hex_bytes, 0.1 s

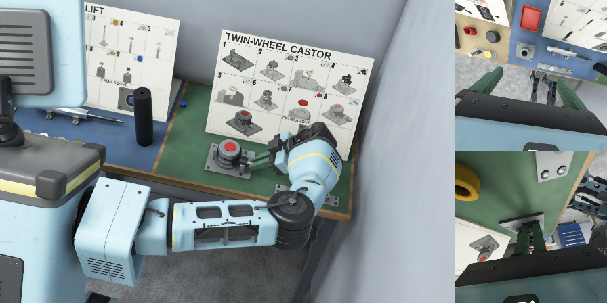R 166 1135 899, -69 71 15, -20 1 -98, 9. L -552 859 1076, 0 100 0, 98 0 -19, 110. Base. Camera 1175, 6 77 64, 100 -8 0

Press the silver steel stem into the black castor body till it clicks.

7F57FE80B800800800FFA800800800800800800000800800800
